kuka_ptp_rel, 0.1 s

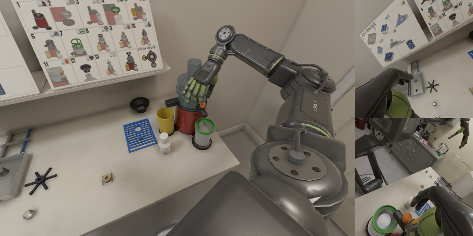R joints 73 80 -61 83 128 -104 -83, 361 -428 251, -7 7 -99, -9 99 8, 38, tips 12 22 124, 21 75 126, 4 75 125, -13 115 118, -34 118 91. L joints 124 54 -83 118 91 -95 64, 414 193 423, 0 0 -100, -100 0 0, 96, tips 15 12 123, 21 -106 124, 4 -106 125, -13 -107 122, -28 -104 102. Torso joints 415. Base. Head -40 46. Camera 84 -53 606, 53 -45 -72, -64 -77 0

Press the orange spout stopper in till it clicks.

R: PTP_REL {A1 -0.01, A2 -0.04, A3 0.00, A4 -0.06, A5 -0.03, A6 -0.01, A7 -0.03}
R: GRIP(37.9)
